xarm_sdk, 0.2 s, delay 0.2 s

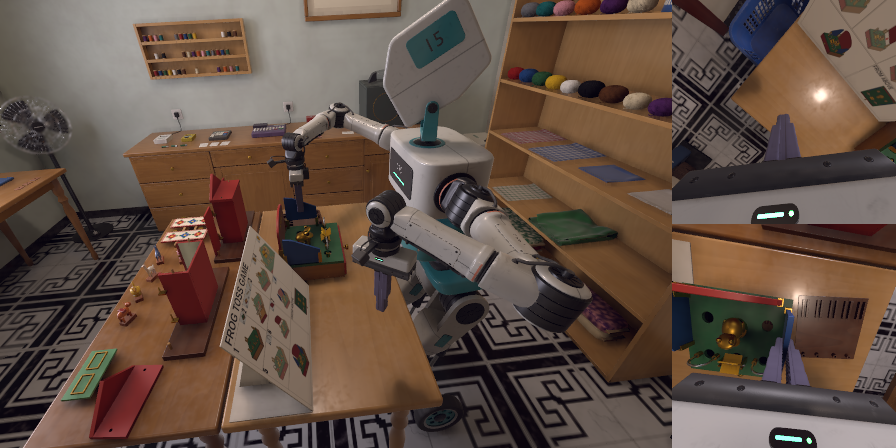R 455 -231 163, 0 0 -100, -5 -100 0, 7. L 290 341 194, 0 0 -100, 76 -64 0, 0. Base. Camera 450 860 759, -10 -84 -53, -99 15 -5
right.set_servo_cartesian([454.9, -231.4, 163.1, -179.8, -0.1, -2.8])
right.set_gripper_position(46)
left.set_servo_cartesian([289.9, 340.7, 193.6, 180.0, 0.0, 49.9])
left.set_gripper_position(0)
base.move(0.0, 0.0, 0.0)

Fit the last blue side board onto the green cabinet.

right.set_servo_cartesian([454.9, -231.4, 160.1, -179.8, -0.2, -2.8])
right.set_gripper_position(0)
left.set_servo_cartesian([289.8, 340.7, 193.6, 180.0, 0.0, 49.9])
base.move(-0.1, 0.0, 0.0)
